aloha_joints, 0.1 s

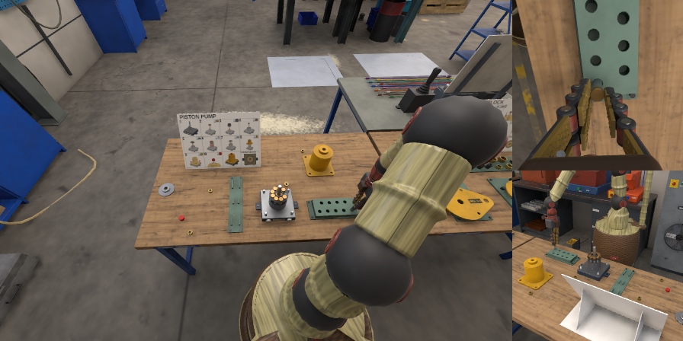R joints 62 7 38 101 1 34 -130, 256 -429 931, 0 0 -100, 92 -39 0, 17. Torso joints 249. Base. Camera 43 155 1734, 56 -24 -79, -40 -92 0
[1.090, 0.128, 0.658, 1.765, 0.010, 0.587, -2.263, 0.13, 0.249, 0.000, 0.000, 0.000]

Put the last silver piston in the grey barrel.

[1.089, 0.093, 0.631, 1.775, 0.008, 0.640, -2.261, 0.07, 0.249, 0.000, 0.000, 0.000]
